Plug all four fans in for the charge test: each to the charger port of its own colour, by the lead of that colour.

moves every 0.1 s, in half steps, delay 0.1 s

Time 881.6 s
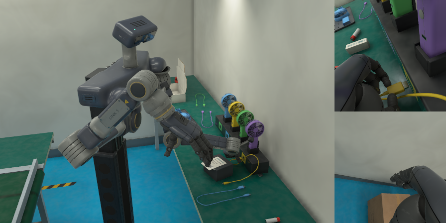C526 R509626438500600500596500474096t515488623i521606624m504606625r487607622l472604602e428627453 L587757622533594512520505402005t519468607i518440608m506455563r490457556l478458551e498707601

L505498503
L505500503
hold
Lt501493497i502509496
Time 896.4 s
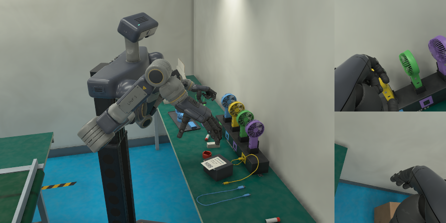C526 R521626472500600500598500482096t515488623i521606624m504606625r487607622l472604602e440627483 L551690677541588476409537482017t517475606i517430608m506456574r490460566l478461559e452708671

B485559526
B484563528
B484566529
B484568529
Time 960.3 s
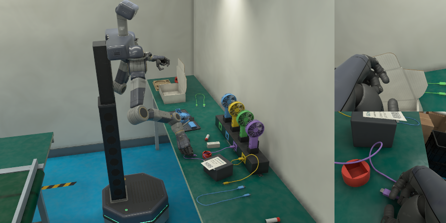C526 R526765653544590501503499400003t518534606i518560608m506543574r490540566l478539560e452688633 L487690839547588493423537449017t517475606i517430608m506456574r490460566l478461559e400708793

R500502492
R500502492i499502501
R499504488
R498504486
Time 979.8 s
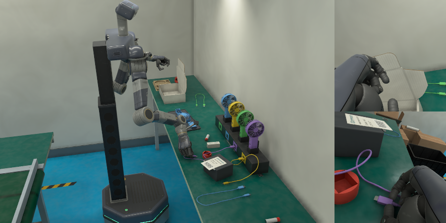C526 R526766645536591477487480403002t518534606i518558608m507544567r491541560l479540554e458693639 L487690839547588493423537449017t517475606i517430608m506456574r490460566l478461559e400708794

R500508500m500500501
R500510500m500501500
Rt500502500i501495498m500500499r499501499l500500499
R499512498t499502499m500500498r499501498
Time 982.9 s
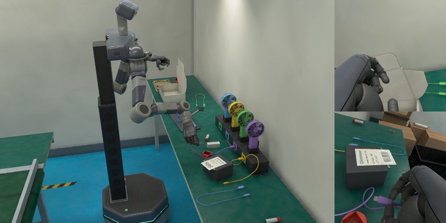C526 R535740637538592487493489401002t518534606i518557608m507545563r490543556l478542551e455682628 L487690839547588493423537449017t517475606i517430608m506456574r490460566l478461559e400708794

R563458436499484498500e514454475
R570472439499484498500t501507497e520464484
R577482441500484500500t501508496i502491494e533472491
R582494452500488500500t501510496i502490494e550480500
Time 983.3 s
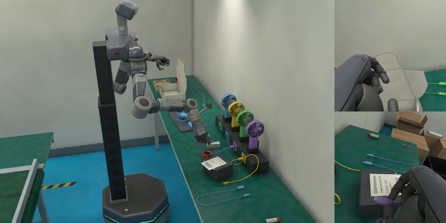C526 R549731624539592492506489401002t518534606i518557608m507545563r490543556l478542551e459671622 L487690839547588493423537449017t517475606i517430608m506456574r490460566l478461559e400708793

R585506463499490498500t501511495i502489493e561488510
R581512477t502513494i503488492e561496516
R567514487499496498500t502514493i503486491e557502519
R550512494
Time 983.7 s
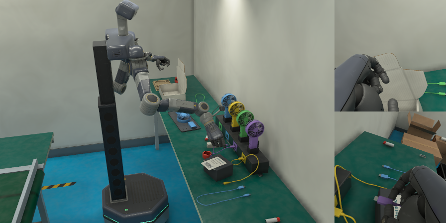C526 R568732615540592496513490401002t518534606i518557608m507545563r490543556l478542551e471668623 L487690839546588493423537449017t517475606i517430608m506456574r490460566l478461559e400708793

R534508496500498500500
R515504500t501512494i502488492
R502500501t501507497i502492495
Rt501505498i499493496
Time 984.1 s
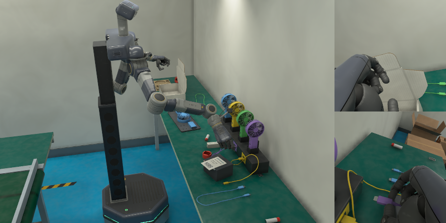C526 R577734614539592497515490402001t518535606i521557608m507545563r490543556l478542551e478669626 L487690839547588493423537449017t517475606i517430608m506456574r490460566l478461559e400708794

Rt501506497
hold
Rt501506497
hold
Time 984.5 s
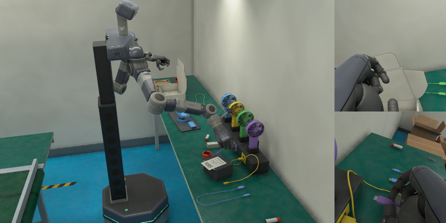C526 R577734614540592496515490402002t518534606i519557608m507545563r490543556l478542551e478669626 L487690839547588493423537449017t517475606i517430608m506456574r490460566l478461559e400708794

R497496503
hold
hold
hold
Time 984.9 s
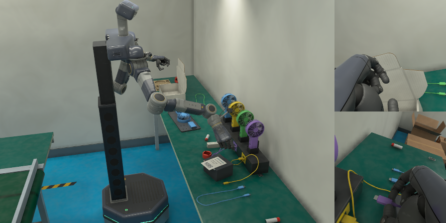C526 R576734615540592496515490402002t519534606i519557608m507545563r490543556l478542551e478669626 L487690839547588493423537449017t517475606i517430608m506456574r490460566l478461559e400708794

R504500505501498496500
R512502511502496493500
R519504517504494493500
R527506523504494493500
R532506524504496493500e525502514
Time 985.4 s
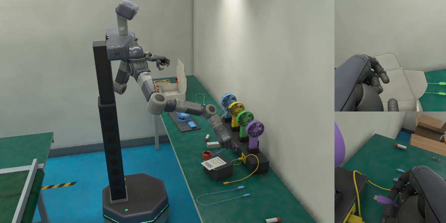C526 R580735617544590500518491402002t519534606i519557608m507545563r490543556l478542551e480671628 L487690839547588493423537449017t517475606i517430608m506456574r490460566l478461559e400708794

R533504522
R530500517499498498500
R523500514
R515498508
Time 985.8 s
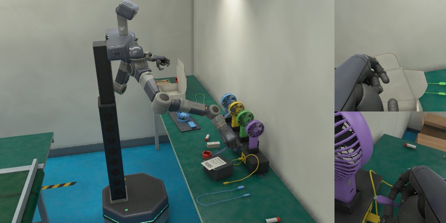C526 R587736621546589502519492402002t519534606i519557608m507545563r490543556l478542551e484670631 L487690839547588493423537449017t517475606i517430608m506456574r490460566l478461559e400708794

R509498504
R504496501
hold
hold
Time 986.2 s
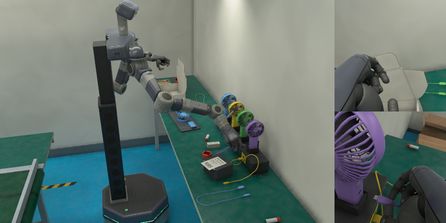C526 R590736622546589501519492402002t519534606i519557608m507545563r490543556l478542551e487670632 L487690839547588493423537449017t517475606i517430608m506456574r490460566l478461559e400708793

hold
R512498505502500499500
R523496508502500501500
R523496508
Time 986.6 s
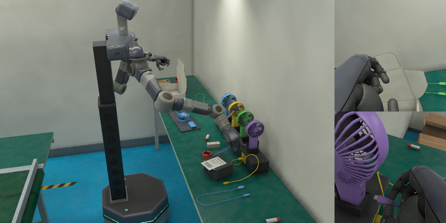C526 R592736623546589502519493402002t519534606i519557608m507545563r490543556l478542551e488670633 L487690839547588493423537449017t517475606i517430608m506456574r490460566l478461559e400708794

R518498505
R509498504
R501496502500500500500
hold
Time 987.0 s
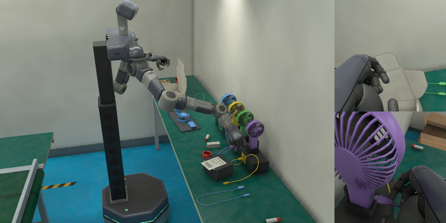C526 R595736624545589503519493402002t519534606i519557608m507545563r490543556l478542551e492670636 L487690839547588493423537449017t517475606i517430608m506456574r490460566l478461559e400708793

hold
R501500502
R502500501
R503500503501500502500
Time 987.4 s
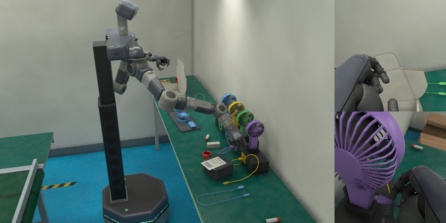C526 R596736623545589502519493402002t519534606i519557608m507545563r490543556l478542551e493670636 L487690839547588493423537449017t517475606i517430608m506456574r490460566l478461559e400708794

R503498503
R502496501
R502496501
hold
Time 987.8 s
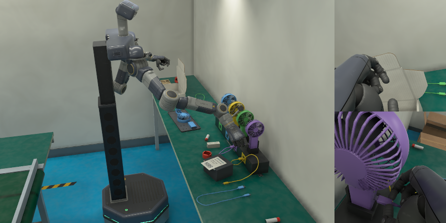C526 R596736624544590503519493402002t519534606i519557608m507545563r490543556l478542551e494670637 L487690839547588493423537449017t517475606i517430608m506456574r490460566l478461559e400708794

Rt501507497i501493496
R501498502t501509496i502491495
Rt501510495i502490494
Rt501511495i502489493
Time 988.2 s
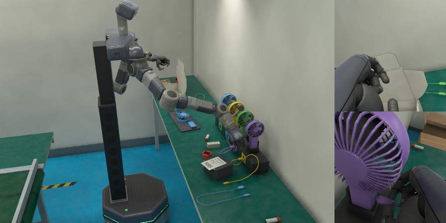C526 R597736623544590503519493402002t518534606i520557608m507545563r490543556l478542551e494670637 L487690839547588493423537449017t517475606i517430608m506456574r490460566l478461559e400708794

Rt501513494i501487492
Rt501514493i500486491
Rt502515492i499485490
Rt504522486i504479484
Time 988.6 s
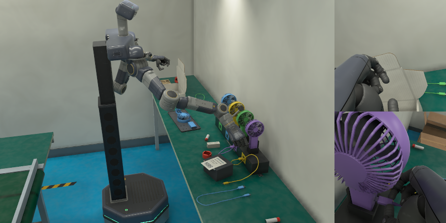C526 R597736624544590503519493402001t517535606i519557608m507545563r490543556l478542551e494670637 L487690839547588493423537449017t517475606i517430608m506456574r490460566l478461559e400708794

R499498502502500499500t504524485i505478482
Rt504524484i505477481
R499498502502500499500e504492499
hold
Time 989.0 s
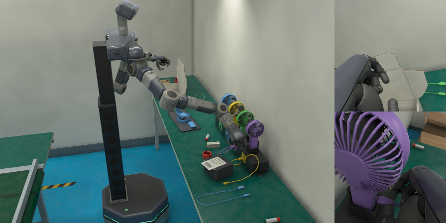C526 R597736624545589504519495402001t518535606i518557608m507545563r490543556l478542551e494669637 L487690839547588493423537449017t517475606i517430608m506456574r490460566l478461559e400708793

R501498502
hold
hold
R502498501
R507498502
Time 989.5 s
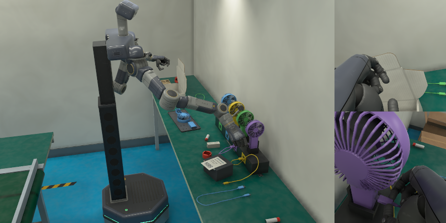C526 R597736624545589504519495402001t518535606i518557608m507545563r490543556l478542551e494669637 L487690839547588493423537449017t517475606i517430608m506456574r490460566l478461559e400708793

R510496506
R510496507
R510496507500498500500
hold
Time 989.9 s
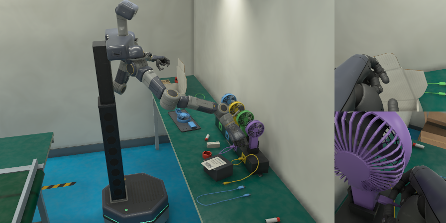C526 R597736624544589504519495402001t518535606i518557608m507545563r490543556l478542551e495669638 L487690839547588493423537449017t517475606i517430608m506456574r490460566l478461559e400708793

hold
R510496507
R512496507
R513494509
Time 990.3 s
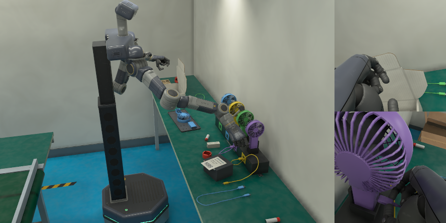C526 R598736624544590504519495402001t518535606i518557608m507545563r490543556l478542551e496669638 L487690839547588493423537449017t517475606i517430608m506456574r490460566l478461559e400708793

R512494507
hold
hold
hold
